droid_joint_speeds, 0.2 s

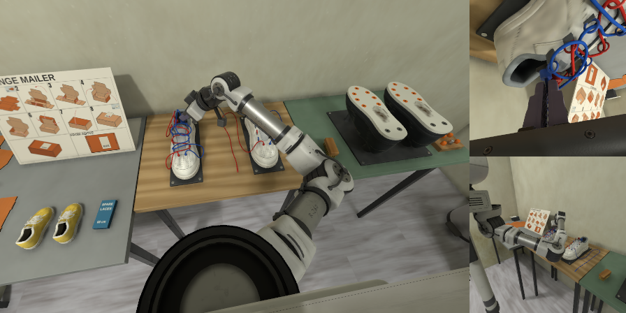R joints 60 69 -76 108 -92 65 159, 791 78 144, 34 64 -69, -89 46 0, 4. Torso joints 616. Base. Head -9 54. Camera 243 -12 619, 59 -10 -80, -16 -99 0

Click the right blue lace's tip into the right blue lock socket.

[0.02, -0.05, -0.06, -0.01, -0.04, -0.04, -0.04, 1.00, 0.000, 0.000, 0.000, 0.00, 0.00, 0.00]
